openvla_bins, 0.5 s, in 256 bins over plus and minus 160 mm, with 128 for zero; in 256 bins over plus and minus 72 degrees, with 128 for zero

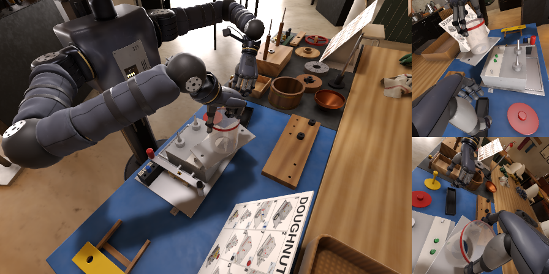R 51 -46 546, 6 67 74, 81 -47 36, 84, tips 15 -3 125, 23 96 126, 6 96 125, -10 42 56, -22 42 51. L 117 -190 771, -26 65 71, -5 -74 67, 43, tips 15 -18 124, 21 -76 125, 4 -76 125, -13 -76 122, -28 -79 110. Base. Camera 625, -5 -66 -75

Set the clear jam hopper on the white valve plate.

94 117 160 127 107 104 184 128 128 128 128 128 128 128 128 128 128 128 128 128 128 128 128 128 128 128 128 128 115 128 128 128 128 128 128 128 128 128 128 128 128 128 128 128 128 128 128
